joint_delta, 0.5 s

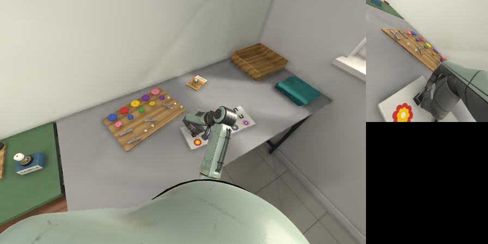R joints -5 13 108 38 -98 -52, 546 179 21, 3 8 -100, 33 94 9, 0, tips 22 44 128, 25 67 130, 8 54 76, -14 52 67. Torso joints 570. Base. Head 24 54. Camera 97 30 741, 54 24 -81, 41 -91 0

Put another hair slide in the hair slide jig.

R500501500500499501503t501496500i499505500m500500507r500497508 B500500500
